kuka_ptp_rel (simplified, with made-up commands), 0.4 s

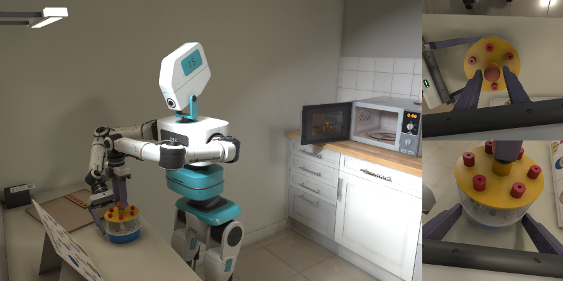R joints 83 54 -110 107 -50 33 -71, 415 -65 32, 0 77 -64, 100 1 1, 128. L joints 100 10 -91 92 -80 91 -98, 414 -21 155, 0 0 -100, 1 100 0, 44. Torso joints 388. Base. Camera 1006 1203 778, -64 -72 -27, -74 67 -3

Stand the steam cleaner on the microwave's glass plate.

R: PTP_REL {A1 0.13, A2 0.01, A3 -0.03, A4 0.08, A5 -0.04, A6 0.02, A7 0.14}
L: PTP_REL {A1 2.18, A2 0.00, A3 -1.71, A4 0.12, A5 1.82, A6 -1.37, A7 27.96}
L: GRIP(3.6)
